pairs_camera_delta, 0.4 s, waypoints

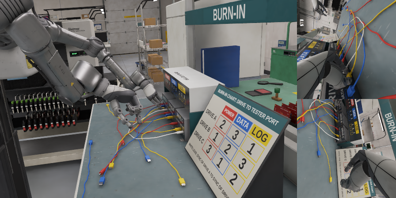R -49 79 876, 47 87 -16, 69 -25 67, 15, tips 15 29 134, 17 72 136, 7 47 80, -11 43 71. L 70 47 1529, 64 72 25, -12 -23 97, 3, tips 16 -38 134, 16 -65 137, 7 -48 68, -11 -47 60. Base. Camera 523, -7 -96 -28

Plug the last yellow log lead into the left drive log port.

R: position x=+0 y=+0 z=+0 grip=-1 thumb thumb_x=+0 thumb_y=+0 thumb_z=+1 index index_x=+0 index_y=+0 index_z=+0 middle middle_x=+0 middle_y=+0 middle_z=+0 ring ring_x=+0 ring_y=+0 ring_z=+0 | L: position x=+6 y=-1 z=+0 grip=-3 thumb thumb_x=+5 thumb_y=-15 thumb_z=-5 index index_x=+3 index_y=+18 index_z=-7 middle middle_x=+0 middle_y=+0 middle_z=+0 ring ring_x=+0 ring_y=+1 ring_z=+0 | base forward=+0 left=+0 turn_left=+0.0
